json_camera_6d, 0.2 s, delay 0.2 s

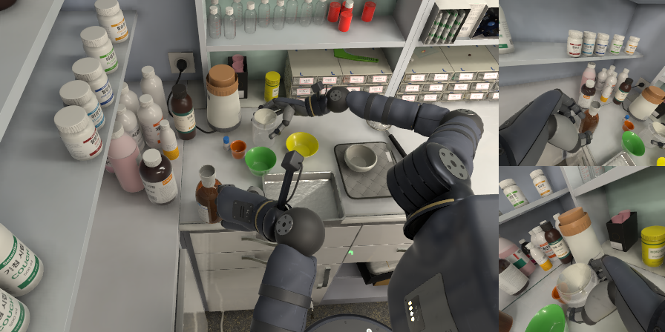R 44 -115 1092, -68 72 11, -60 -64 48, 65, tips 16 8 125, 20 87 125, 4 89 126, -13 87 122, -27 85 110. L -16 47 743, 7 -13 99, 99 9 -6, 14, tips 15 -26 124, 15 -67 125, 6 -44 74, -10 -40 66, -22 -39 59. Camera 884, 1 -60 -80
{"right": {"position": [0.044, -0.115, 1.092], "rotation": [-0.411, -0.262, -0.873, -0.603, -0.640, 0.476], "gripper": 0.065, "thumb": [0.016, 0.008, 0.125], "index": [0.020, 0.087, 0.125], "middle": [0.004, 0.089, 0.126], "ring": [-0.013, 0.087, 0.122], "little": [-0.027, 0.085, 0.110]}, "left": {"position": [-0.016, 0.047, 0.743], "rotation": [0.081, -0.987, -0.140, 0.994, 0.089, -0.055], "gripper": 0.014, "thumb": [0.015, -0.026, 0.124], "index": [0.015, -0.067, 0.125], "middle": [0.006, -0.044, 0.074], "ring": [-0.010, -0.040, 0.066], "little": [-0.022, -0.039, 0.059]}}

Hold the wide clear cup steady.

{"right": {"position": [0.042, -0.130, 1.041], "rotation": [-0.391, -0.251, -0.885, -0.638, -0.620, 0.457], "gripper": 0.050, "thumb": [0.016, 0.040, 0.119], "index": [0.020, 0.068, 0.124], "middle": [0.004, 0.078, 0.125], "ring": [-0.012, 0.082, 0.122], "little": [-0.027, 0.085, 0.110]}, "left": {"position": [-0.016, 0.047, 0.742], "rotation": [0.081, -0.987, -0.141, 0.994, 0.089, -0.055], "gripper": 0.014, "thumb": [0.015, -0.026, 0.124], "index": [0.015, -0.067, 0.125], "middle": [0.006, -0.043, 0.074], "ring": [-0.010, -0.040, 0.066], "little": [-0.021, -0.039, 0.060]}}
